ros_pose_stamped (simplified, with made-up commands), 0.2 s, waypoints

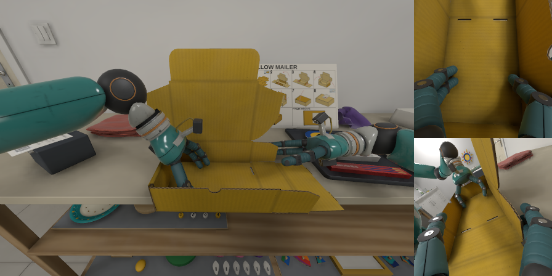R 487 -173 862, 3 98 -20, 91 -11 -40, 126, tips 0 -75 146, 12 74 147, -12 76 146. L 447 15 822, 3 -54 -84, -100 3 -6, 90, tips 0 54 145, 12 -53 147, -12 -53 146. Base. Head 0 28. Camera 199 0 1061, 88 0 -47, 0 -100 0
right_pose: {position: {x: 0.4871, y: -0.1727, z: 0.8619}, orientation: {x: -0.657, y: -0.413, z: -0.353, w: 0.523}}
right_gripper: {position: 0.1261}
right_thumb: {thumb_x: 0.0000, thumb_y: -0.0752, thumb_z: 0.1456}
right_index: {index_x: 0.0115, index_y: 0.0738, index_z: 0.1466}
right_middle: {middle_x: -0.0115, middle_y: 0.0757, middle_z: 0.1462}
left_pose: {position: {x: 0.4473, y: 0.0145, z: 0.8219}, orientation: {x: 0.662, y: -0.696, z: 0.214, w: 0.181}}
left_gripper: {position: 0.0904}
left_thumb: {thumb_x: 0.0000, thumb_y: 0.0543, thumb_z: 0.1454}
left_index: {index_x: 0.0115, index_y: -0.0532, index_z: 0.1467}
left_middle: {middle_x: -0.0115, middle_y: -0.0533, middle_z: 0.1462}
base: {forward: 0.0000, left: 0.0000, turn_left: 0.000}
head: {pan: -0.001, tilt: 0.487}

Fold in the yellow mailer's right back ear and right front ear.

right_pose: {position: {x: 0.4600, y: -0.1700, z: 0.8639}, orientation: {x: -0.655, y: -0.413, z: -0.352, w: 0.525}}
right_thumb: {thumb_x: 0.0000, thumb_y: -0.0746, thumb_z: 0.1455}
right_index: {index_x: 0.0115, index_y: 0.0742, index_z: 0.1464}
right_middle: {middle_x: -0.0115, middle_y: 0.0749, middle_z: 0.1467}
left_pose: {position: {x: 0.4444, y: 0.0147, z: 0.8079}, orientation: {x: 0.661, y: -0.699, z: 0.215, w: 0.170}}
left_gripper: {position: 0.0885}
left_thumb: {thumb_x: 0.0000, thumb_y: 0.0549, thumb_z: 0.1460}
left_index: {index_x: 0.0115, index_y: -0.0530, index_z: 0.1461}
left_middle: {middle_x: -0.0115, middle_y: -0.0494, middle_z: 0.1467}
